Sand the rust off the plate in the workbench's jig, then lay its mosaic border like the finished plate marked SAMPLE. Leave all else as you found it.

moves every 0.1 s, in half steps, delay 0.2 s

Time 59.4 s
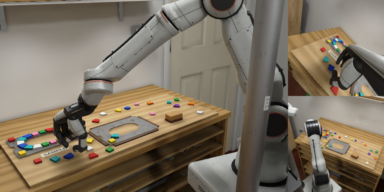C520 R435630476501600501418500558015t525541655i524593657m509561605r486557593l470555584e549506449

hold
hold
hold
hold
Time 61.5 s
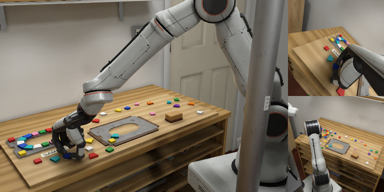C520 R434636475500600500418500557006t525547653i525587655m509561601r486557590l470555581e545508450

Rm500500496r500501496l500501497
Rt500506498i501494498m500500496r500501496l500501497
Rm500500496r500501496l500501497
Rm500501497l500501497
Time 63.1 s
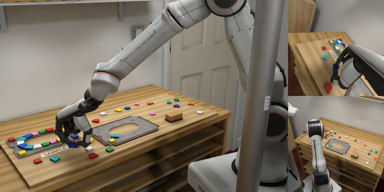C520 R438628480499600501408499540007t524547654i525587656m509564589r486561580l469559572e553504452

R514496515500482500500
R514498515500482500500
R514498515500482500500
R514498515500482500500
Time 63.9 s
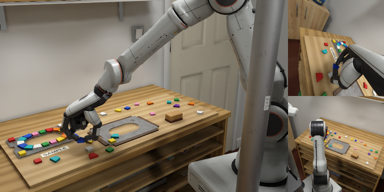C520 R443627487500600501401499514007t524547654i525587656m509564589r486561580l469559572e556504456

R522498529499464502500
R527500534499458502500
R532500540500448500500
R538498545500440500500
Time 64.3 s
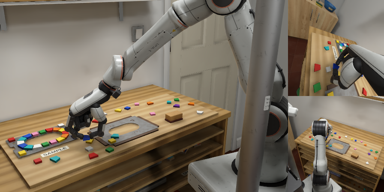C520 R447627491500600501400500495007t524547654i525587656m509564589r486561580l469559572e556504460

R539500548498440499500
R541502552499440497500
R543504553499440497500
R540508546499448497500
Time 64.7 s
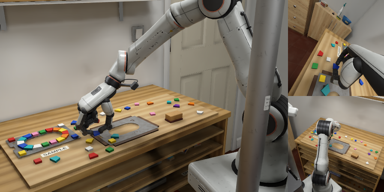C520 R454627501498600501412499452007t524547654i525587656m509564589r486561580l469559572e553508469

R533514535500462496500
R520518521500476496500
R513518510500488496500
R508512502
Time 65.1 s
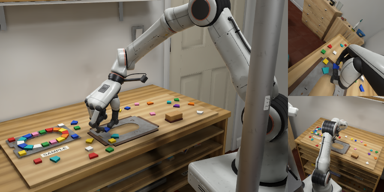C520 R462629511498600501436499423007t524547654i525587656m509564589r486561580l469559572e548514479

hold
hold
hold
hold
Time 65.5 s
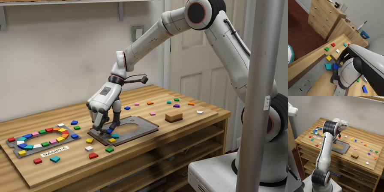C520 R463631512500600501440500420007t524547654i525587656m509564589r486561580l469559572e546517481

R503502499
R504508500
R505514499502500501500
R503514499
R501510498
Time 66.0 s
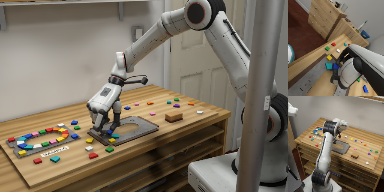C520 R463633512500600501440500420007t524547654i525587656m509564589r486561580l469559572e546517481

R501506498t501505498i501495498
Rt500502500i500498500
Rt500499500i500501500
Rt500498500
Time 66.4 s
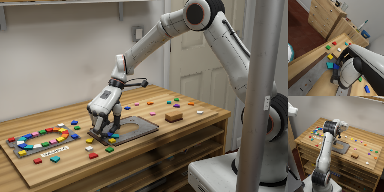C520 R463635512499600501440501420007t525547654i525587655m509564589r486561580l469559572e545517482

Rt500498500i500502500
Rt500498500i500503500
R503498499t500497500i499504500
hold
hold
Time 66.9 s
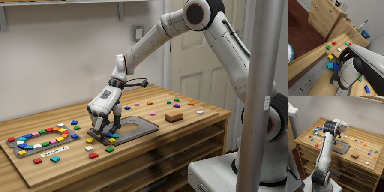C520 R463635512499600501440501420011t524544654i525590655m509564589r486561580l469559572e545517482

hold
Rr501500500l499500500
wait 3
R503490499r499500500l501500500
R501480498
R495466493i500499500m500499505r499498503l502498503
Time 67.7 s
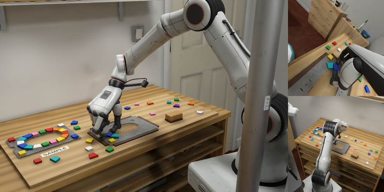C520 R463635512499600501440501420015t524542654i524592656m509564589r487561580l468559572e545517482

R483460481t500499500m500499508r500499505l501499505
R463468460i500500501m500499508r500499504l500499506
R446484441m500500509r500498509l500499505
R438494432500498500500t500499501m500499508l501499504
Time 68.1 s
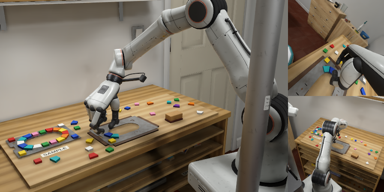C520 R460628509499600502440501420014t524542654i525591656m509563595r486559584l469558576e546516480

R436496431m500499506r500499507
R436496431m500500503l501500502
R436498428499500502500l500500502
R435498429l500500502
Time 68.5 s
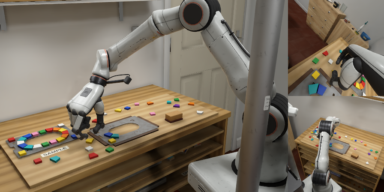C520 R448627497500600502441501419015t524541655i524592657m509562604r486557592l469557581e541517475

R436498431
R435500429l501499501
R441504435l501499501
R451512448498498503500l501499501
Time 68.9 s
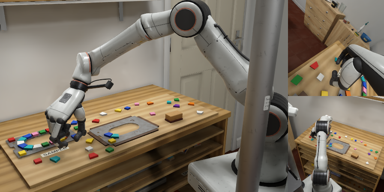C520 R432627480501600501441501419015t524540655i524592657m509562605r486557594l469557583e534520470

R469520466
R487520483
R497514494
R501506498
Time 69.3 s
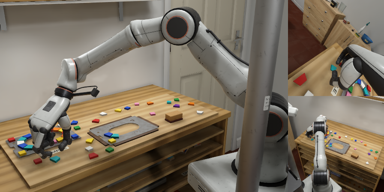C520 R423630470500600501442501419015t524540655i524592657m509562605r486557594l470556584e527525467

hold
R502498501
hold
hold
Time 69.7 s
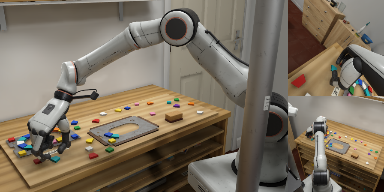C520 R422632469499600500442500419015t524540655i524592657m509562605r486557594l470556584e526526467

hold
R503506499502502501500
R503514499
R503516499
R503516499
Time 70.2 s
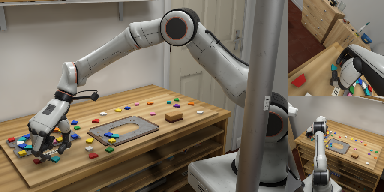C520 R422633470499600501441500419015t524540655i524592657m509562605r486557594l470556584e526525467

R503510499
R503506499
hold
hold
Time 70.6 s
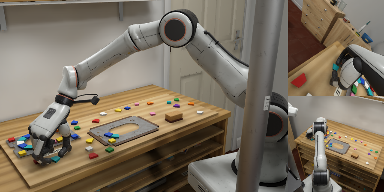C520 R422636470499600501441500419015t524540655i525592656m509562605r486557594l470556584e526526467

Rt500503500i500498501
Rt500509500i500493501
Rt500501499i500499500
Rt501502498i501496498m500500498r500500498l500500498
Rt501505497i501494497m500500495r500500496l501500496
Ri501493498r500500496l501501496
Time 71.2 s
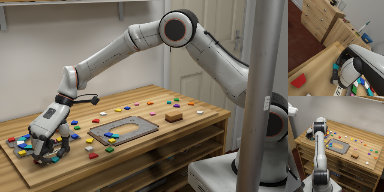C520 R422636469499600501441500419009t524546655i525590656m509562605r486557594l470556584e525526467

Rm500500495r500500496l501501496
Rt500505499m500500496r500500496l501501497
Ri501495499m500500496r500501496l501501497
Ri501494499m500500496r500501496l500501497
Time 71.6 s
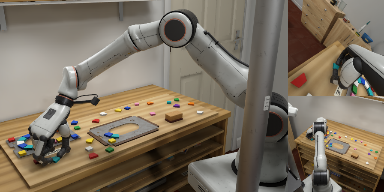C520 R422637470499600501441500419006t525547653i525587655m509562599r486557589l470557580e525527467

Rt501505498m500500496r500501496l500501497
Rt501506498m500500496r500501496l500501497
Ri501493498m500501496r499501497l500501497
hold
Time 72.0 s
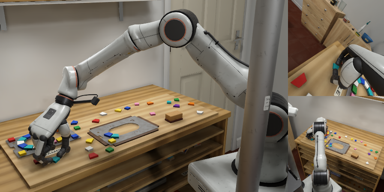C520 R422636470499600501441500419006t525547654i525587655m509562594r486558584l470558575e525526467

R503494499m500502498r499502498l500501499
R503482502
R507462508500504500500
R516450521500510500500r500502499
